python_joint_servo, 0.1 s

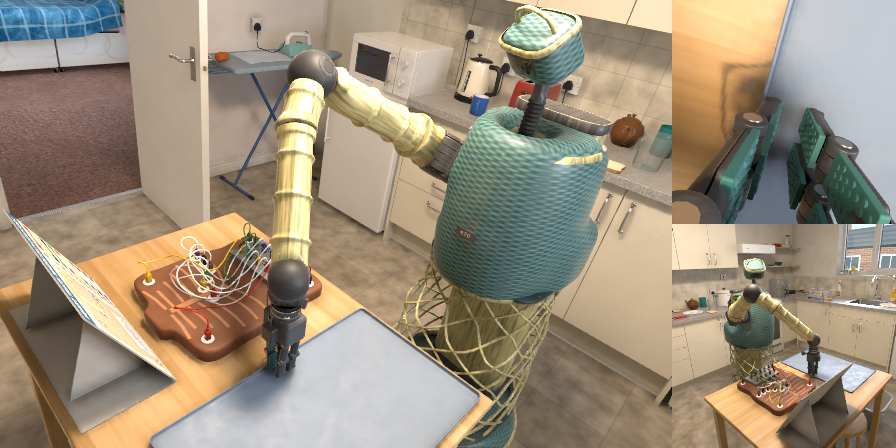R joints 122 14 36 96 -54 -48 49, 766 -42 27, 0 0 -100, -7 100 0, 18. Torso joints 513. Base. Camera 1241 535 846, -61 -60 -51, -75 65 12
arm.servo_j([2.121, 0.237, 0.633, 1.684, -0.943, -0.838, 0.857])
arm.gripper.move(0.018)
torso.move(0.513)
base.move(0.000, 0.000, 0.000)

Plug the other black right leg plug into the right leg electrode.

arm.servo_j([2.127, 0.274, 0.613, 1.693, -0.951, -0.840, 0.827])
arm.gripper.move(0.019)
